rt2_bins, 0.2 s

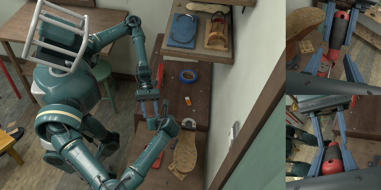R 403 -76 270, -26 69 -68, 96 25 -11, 32. L 392 -42 249, 16 -88 -45, -96 -23 12, 45. Base. Camera 367 -731 1186, -1 65 -76, 100 2 0

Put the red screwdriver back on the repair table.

0 128 128 128 128 128 128 255 128 126 127 128 128 128 150 128 128 128
